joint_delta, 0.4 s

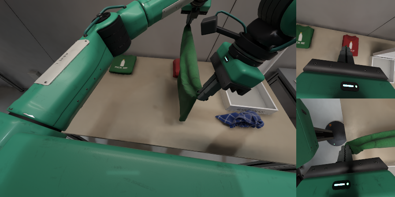R joints 117 49 -85 135 -54 79 -2, 335 -115 1220, -9 28 -96, 100 2 -9, 2. L joints 95 -9 -73 45 -126 84 52, 812 -108 1217, 57 0 -82, 1 -100 0, 3. Torso joints 695. Base. Head 8 55. Camera 127 7 1474, 56 8 -82, 14 -99 0

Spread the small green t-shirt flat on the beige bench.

R497511500503501510493499 L502487497484498494500497 B500500500
